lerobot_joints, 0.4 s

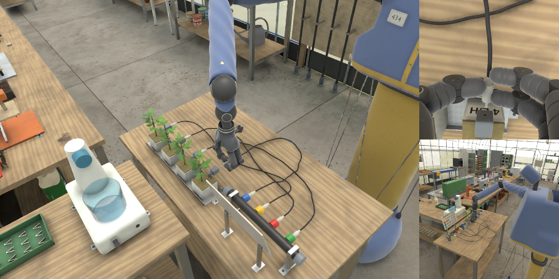R joints 91 37 -116 96 -64 -3 55, 782 -240 930, 3 0 -100, -6 100 0, 4, tips 0 -15 157, 15 10 159, -15 13 160. Torso joints 871. Base. Camera 1276 453 1849, -38 -63 -67, -81 58 -8
{"j1.pos": 91.4, "j2.pos": 37.5, "j3.pos": -115.6, "j4.pos": 96.0, "j5.pos": -64.2, "j6.pos": -3.0, "j7.pos": 54.7, "grip.pos": 2, "thumb_x.pos": 0.0, "thumb_y.pos": -15.0, "thumb_z.pos": 157.5, "index_x.pos": 15.2, "index_y.pos": 9.7, "index_z.pos": 159.5, "middle_x.pos": -15.2, "middle_y.pos": 12.5, "middle_z.pos": 160.0, "t1.pos": 871.1, "forward.pos": 0.0, "left.pos": 0.0, "turn_left.pos": 0.0}

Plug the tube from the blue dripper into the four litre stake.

{"j1.pos": 92.2, "j2.pos": 36.4, "j3.pos": -116.5, "j4.pos": 94.3, "j5.pos": -64.0, "j6.pos": -1.9, "j7.pos": 54.2, "grip.pos": 0, "thumb_x.pos": 0.0, "thumb_y.pos": -4.7, "thumb_z.pos": 151.3, "index_x.pos": 15.2, "index_y.pos": 0.8, "index_z.pos": 154.4, "middle_x.pos": -15.2, "middle_y.pos": 3.5, "middle_z.pos": 154.7, "t1.pos": 867.7, "forward.pos": 0.0, "left.pos": 0.0, "turn_left.pos": 0.0}
